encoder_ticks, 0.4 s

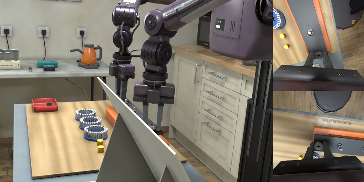R joints 98 34 -112 103 -71 2 146, 460 -140 99, 0 0 -100, -20 98 0, 26. L joints 110 35 -129 105 -60 8 -136, 464 180 98, 0 0 -100, -92 40 0, 26. Torso joints 786. Base. Camera 828 1040 435, -33 -91 -25, -94 33 5
3162,2440,771,3218,1238,2073,3709,26,3297,2447,582,3246,1366,2142,495,26,786,0,0,2048

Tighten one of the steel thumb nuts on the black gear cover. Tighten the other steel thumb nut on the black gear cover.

3146,2445,788,3215,1228,2061,3844,41,3295,2446,579,3242,1372,2148,359,41,788,0,0,2048
